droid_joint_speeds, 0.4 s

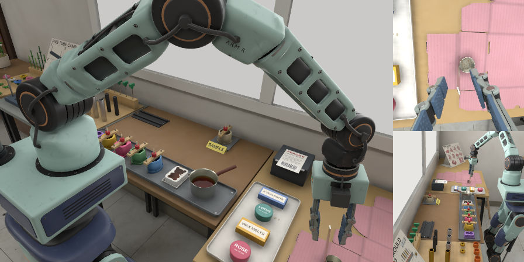R joints 81 51 26 85 -32 42 -60, 291 -556 119, 5 -15 -99, 28 -95 16, 44. Torso joints 421. Base. Camera -229 -519 634, 72 47 -52, 56 -83 3

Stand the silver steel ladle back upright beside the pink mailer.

[0.02, -0.05, 0.04, 0.02, 0.00, 0.04, 0.00, 0.57, 0.000, 0.000, 0.000, 0.000]
